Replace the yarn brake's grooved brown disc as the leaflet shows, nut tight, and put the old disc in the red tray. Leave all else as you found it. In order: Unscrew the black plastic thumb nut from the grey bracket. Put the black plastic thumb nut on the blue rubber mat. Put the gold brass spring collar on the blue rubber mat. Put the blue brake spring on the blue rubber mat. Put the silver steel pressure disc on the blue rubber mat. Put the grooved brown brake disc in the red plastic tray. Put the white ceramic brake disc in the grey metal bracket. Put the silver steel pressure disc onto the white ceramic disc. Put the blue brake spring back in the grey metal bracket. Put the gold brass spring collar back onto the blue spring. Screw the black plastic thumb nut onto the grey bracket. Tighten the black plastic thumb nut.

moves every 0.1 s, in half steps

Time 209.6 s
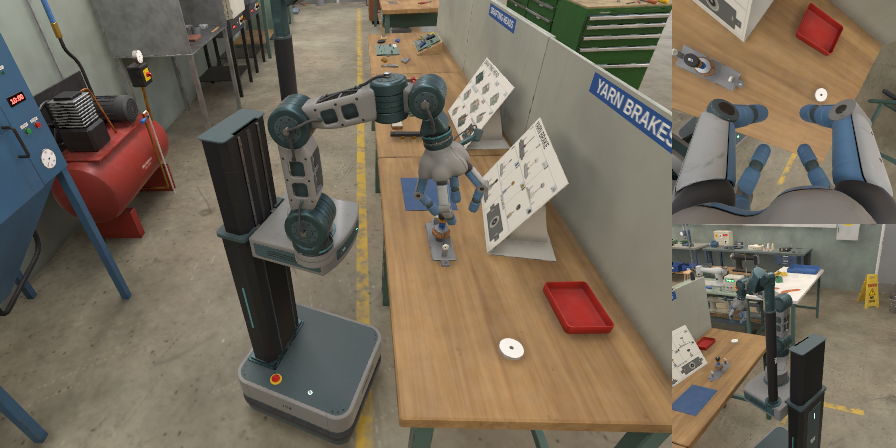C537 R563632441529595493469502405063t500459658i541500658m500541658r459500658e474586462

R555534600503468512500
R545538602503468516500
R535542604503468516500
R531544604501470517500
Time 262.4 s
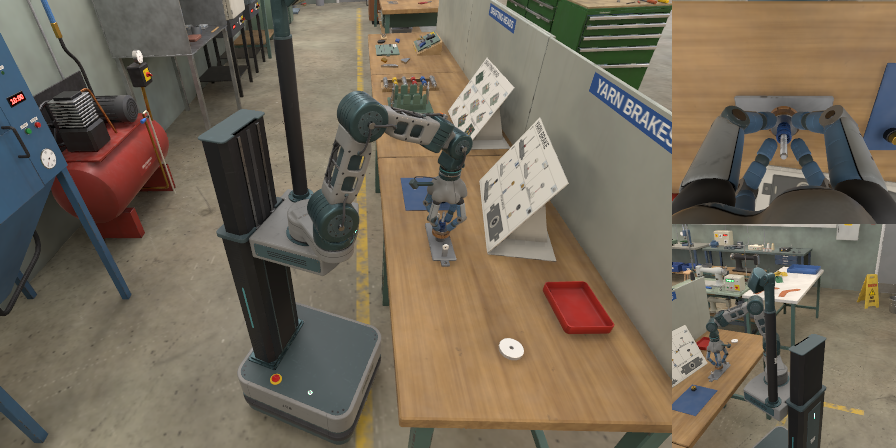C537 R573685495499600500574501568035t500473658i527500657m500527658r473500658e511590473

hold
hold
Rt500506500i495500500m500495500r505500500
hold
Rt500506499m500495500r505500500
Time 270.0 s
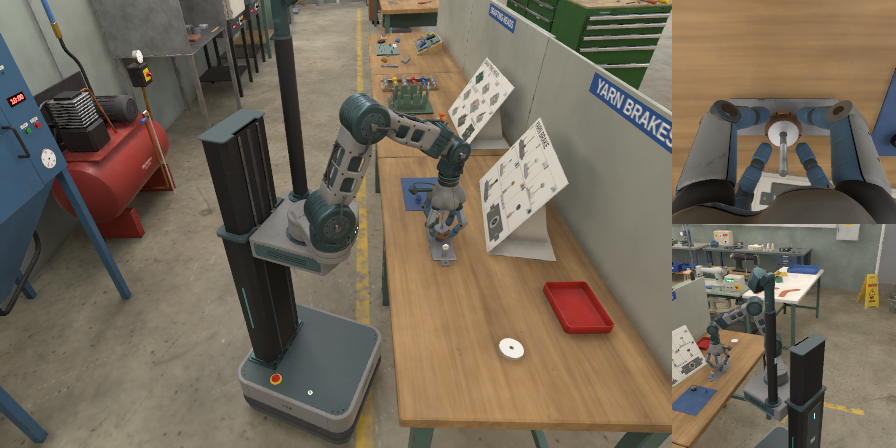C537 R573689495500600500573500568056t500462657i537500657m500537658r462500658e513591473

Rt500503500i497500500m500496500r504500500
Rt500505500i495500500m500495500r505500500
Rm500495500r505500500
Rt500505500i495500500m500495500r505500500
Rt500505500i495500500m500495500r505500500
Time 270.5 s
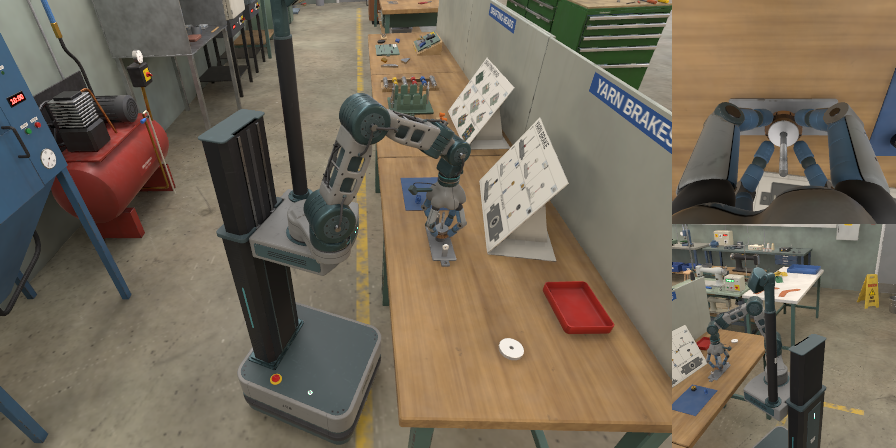C537 R573689495500600500574500568046t500468657i532500657m500532658r467500658e513591473

Rt500505500i495500500m500495500r505500500
Rt500505500i495500500m500495500r505500500
Rt500505500i495500500m500495500r506500500
Rt500501499i499500499m500498499r502500499
Rt500504498i494500497m500493497r507500497
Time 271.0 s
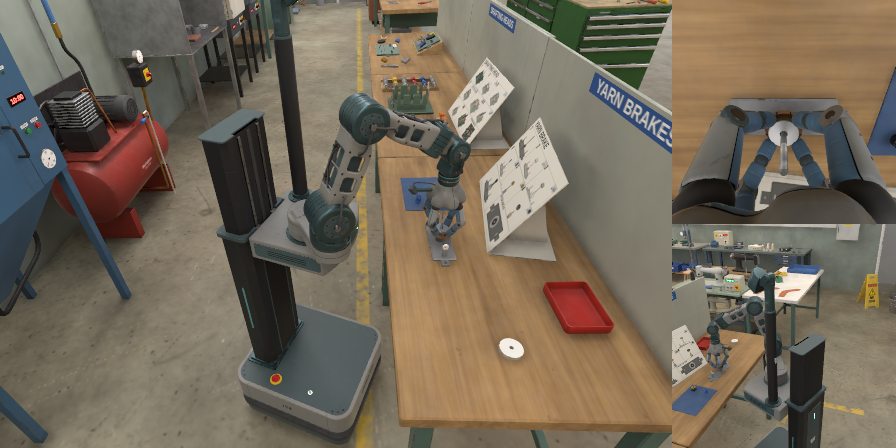C537 R573689495500600500574500568038t500472658i528500658m500529658r471500659e513591473

Rt500507496i489500495m500487494r513500494
Rt500510496i486500494m500485493r515500493
R500500500m500486494r514500494
R500484500
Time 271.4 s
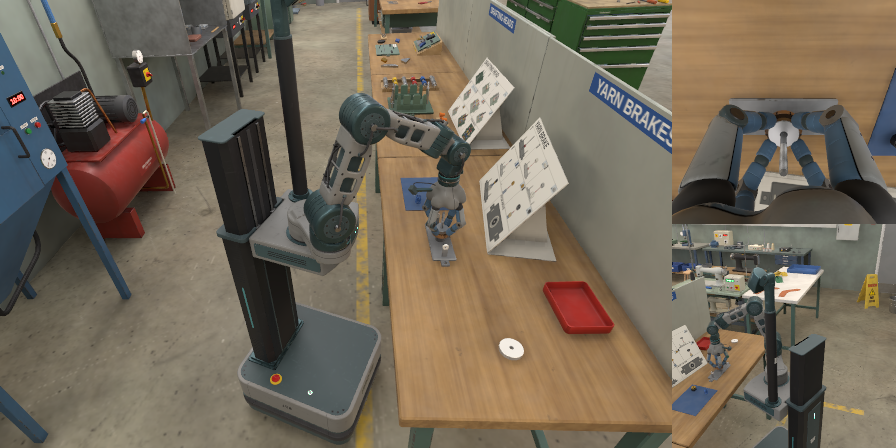C537 R573689495500600500574500568035t500473657i527500657m500527657r472500657e513591473

R500462500t500508497
R500442500
R500430500
R501422502
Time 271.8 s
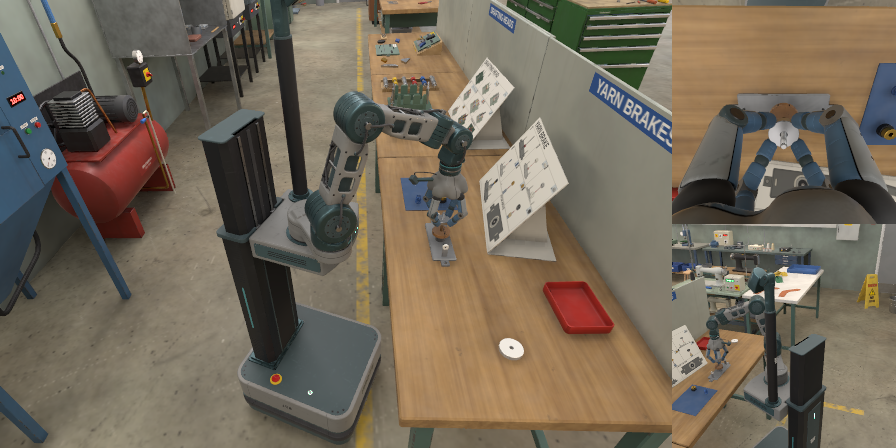C537 R573679495500600500574500568035t500473657i527500657m500527657r472500657e509589471

R502422504499500498500
R507440527501500487500
R513464555503500475500
R516484578503500466500
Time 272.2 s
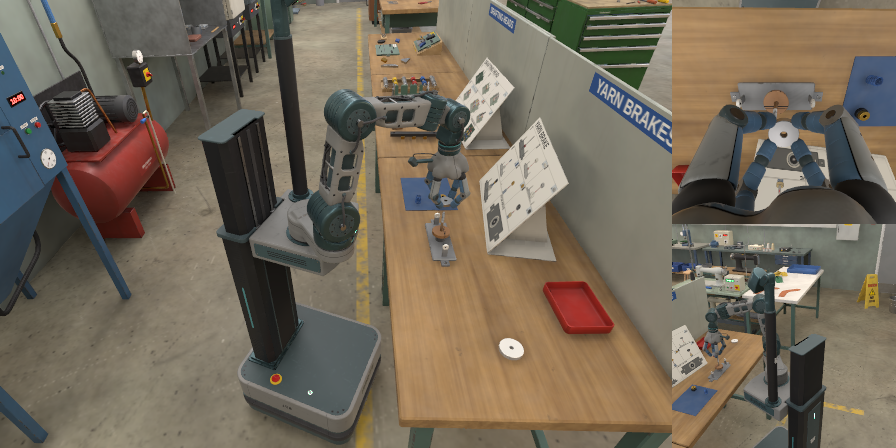C537 R574666501509600501573492568035t500473657i527500657m500527657r472500657e504587471

R516496584504500464500
R519508592507500469500
R522520599507500480500
R526532602506500498500
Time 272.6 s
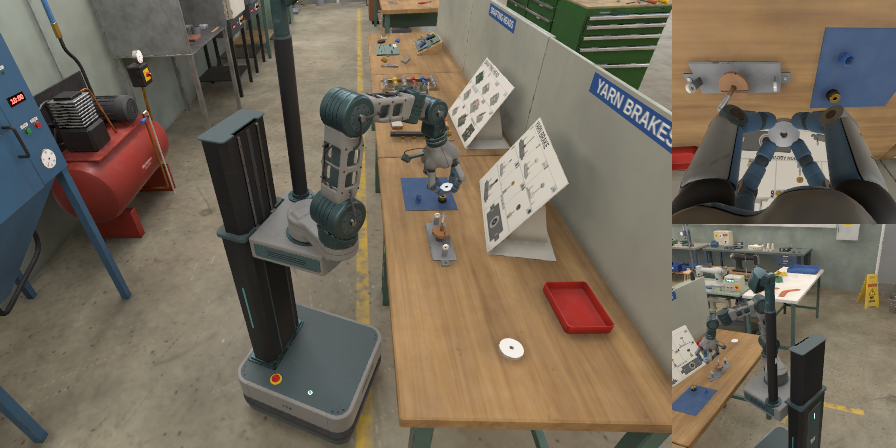C537 R579667520530595505570475567035t500473657i527500657m500527657r472500657e504587475

R527536601502500514500
R527540595498500527500
R524542588494498533500
R521552576492498532500e591546583
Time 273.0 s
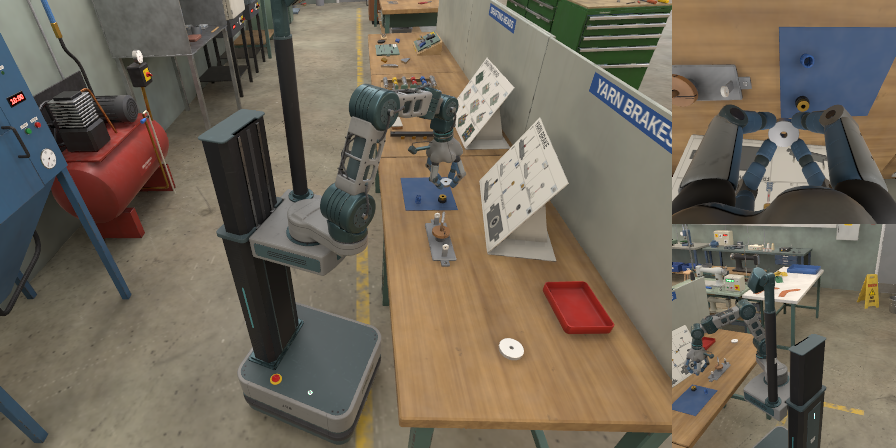C537 R584676540514599503573488567035t500473657i527500657m500527657r472500657e522592492

R519562561494500526500e586552575
R512570538496500517500
R504568516
R498550501503500501500
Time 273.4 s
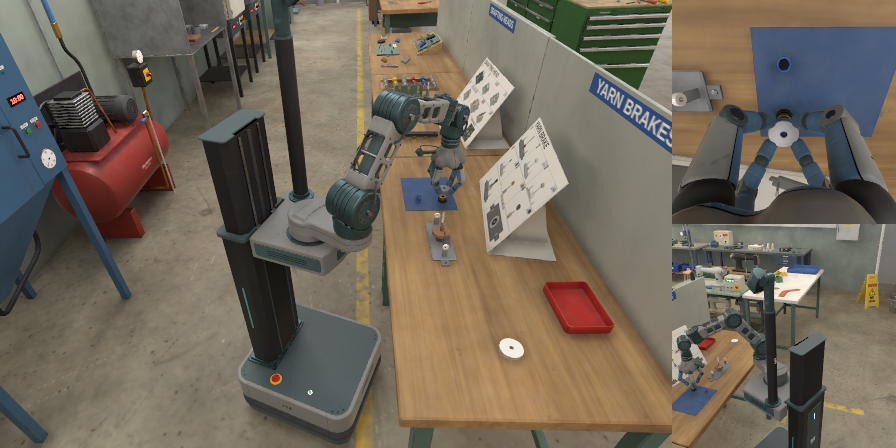C537 R586690549500600499574501567035t500473657i527500657m500527657r472500657e535601504

R499530498
R501514497
hold
hold
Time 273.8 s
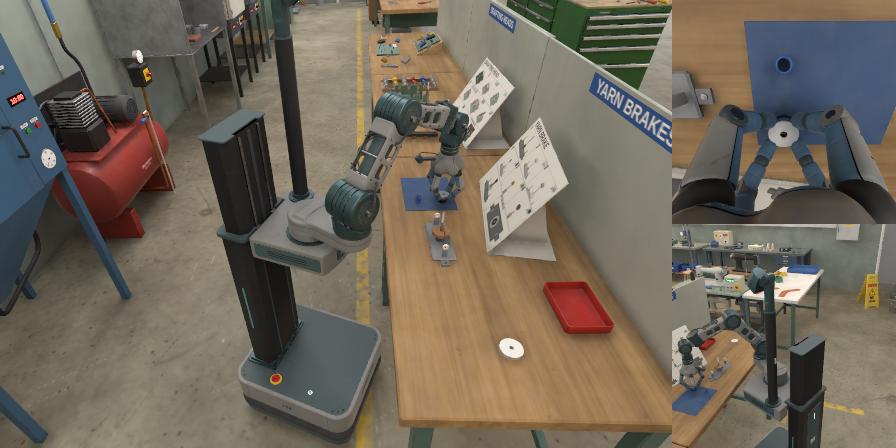C537 R586694549500600500574500567035t500473657i527500657m500527657r472500657e536602504

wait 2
R500500500t500505498i492500497m500492497r508500497
Rt500501500i499500500m500499500r501500500
Rt500498500i502500500m500502500r498500500
Rt500496500i504500500m500504500r496500500
Rt500492500i508500500m500508500r492500500
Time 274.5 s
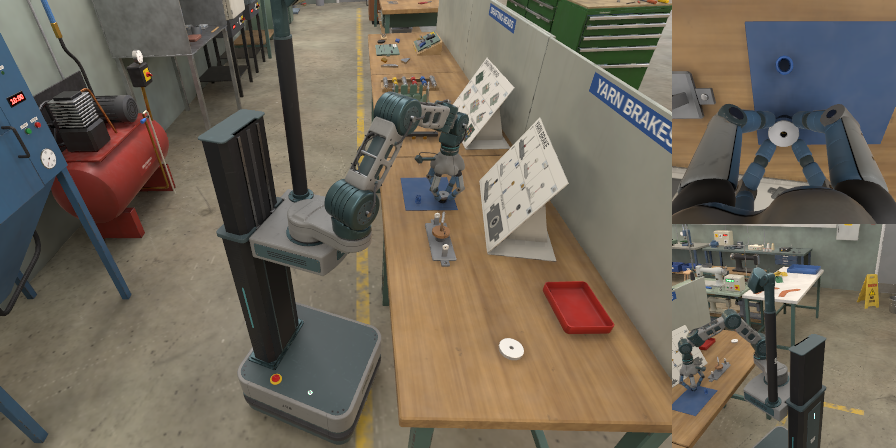C537 R586694549500600500574500567040t500470657i529500657m500530657r470500657e536601504

Rt500485500i515500500m500515500r486500500
Rt500488500i513500500m500512500r488500500
Rt500493500
Rr497500500
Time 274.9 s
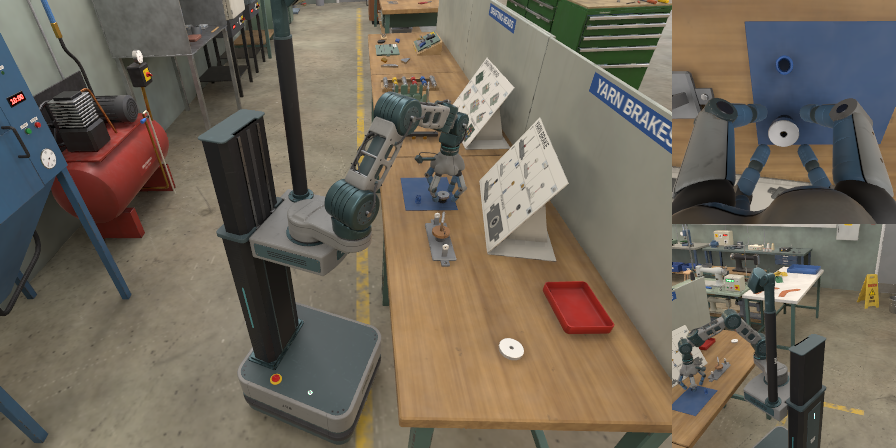C537 R586694549500600500574500567066t500457657i543500657m500542658r457500658e536601504

hold
R500492500
R500472500
R497448493499500498500
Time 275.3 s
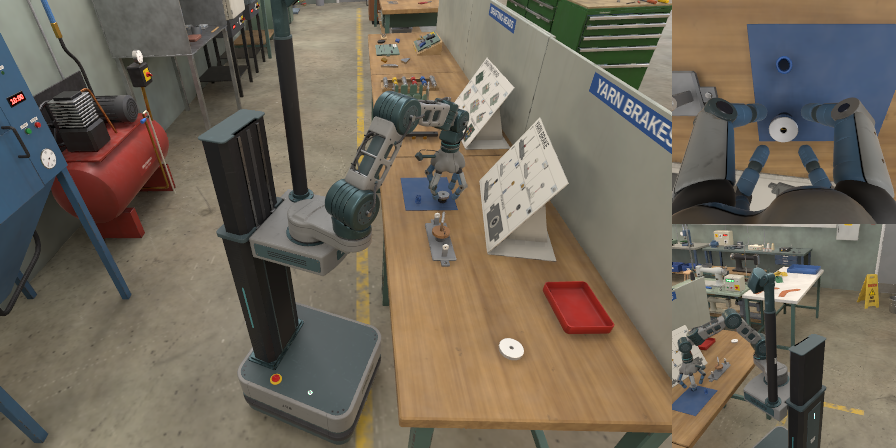C537 R586690549500600500574499567067t500457657i544500657m500543657r457500658e535601503

R493430477502500490500
R486424456505500481500
R480434432507500469500
R476446417507500465500
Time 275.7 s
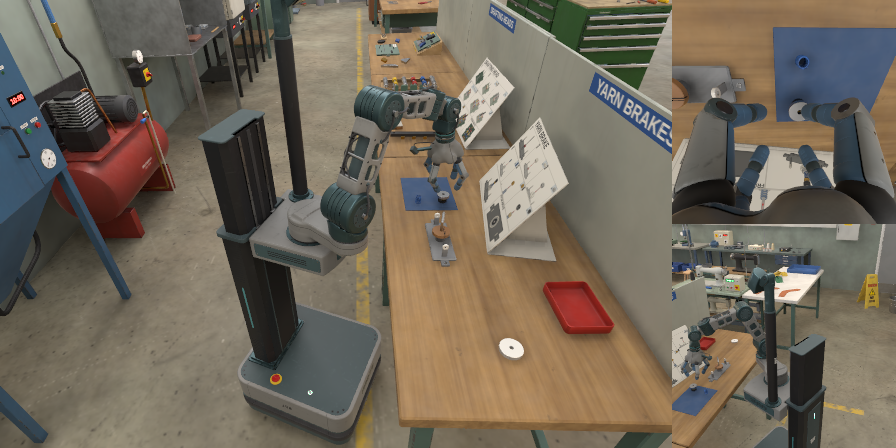C537 R583676538517598504573484567067t500457657i544500657m500543657r457500658e523593492

R474452407506500467500
R472454403501500478500
R473460399497500493500
R476470397493500509500
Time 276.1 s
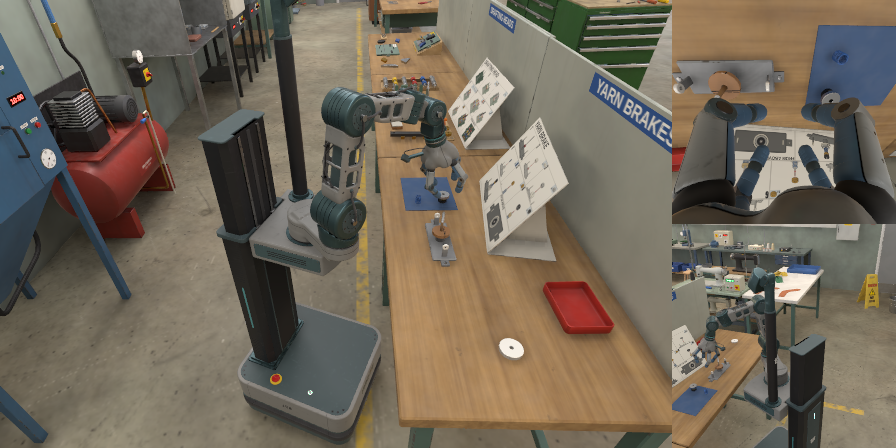C537 R578667517530595505570475567067t500457657i544500657m500543657r457500658e504587475

R480484400491502525500
R483498407493502535500
R484512416495500539500
R486532430495500535500
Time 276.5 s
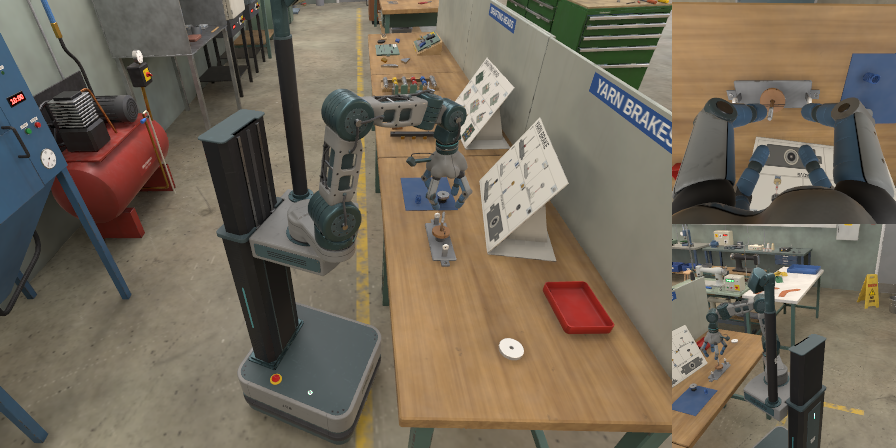C537 R574667498507600501574494567067t500457657i544500657m500543657r457500658e503587471

R494562459496500521500
R498586486
R499594498499500503500
R500584500
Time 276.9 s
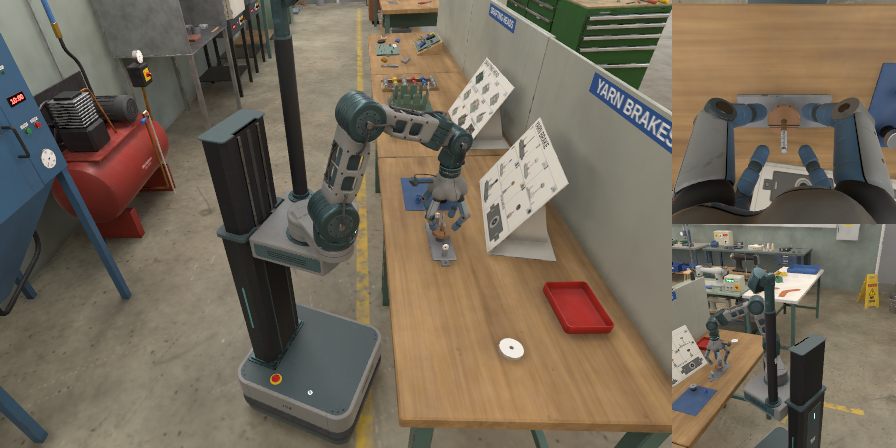C537 R573685495500600500574500568067t500457657i544500657m500543657r457500658e510589472

R500564500e522518506
R500542500
hold
hold
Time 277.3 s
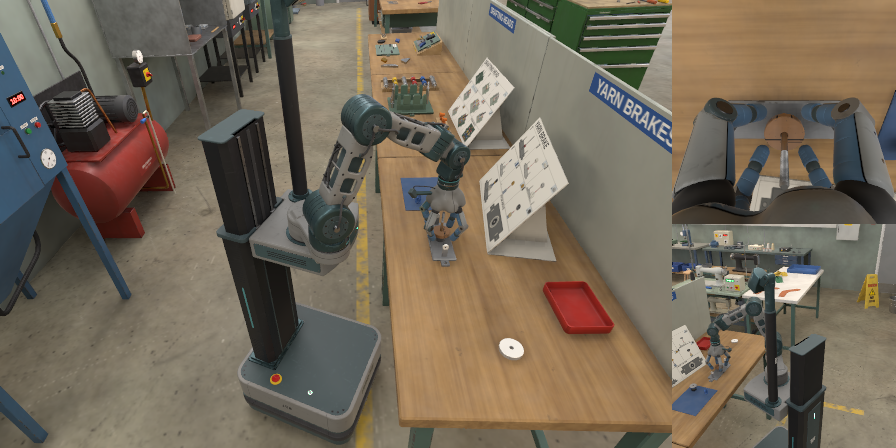C537 R573692495500600500574500568067t500457657i544500657m500543657r457500658e514592473

R501500502
hold
Rt500503500i497500500m500496500r504500500
Rt500504500i496500500m500495500r505500500
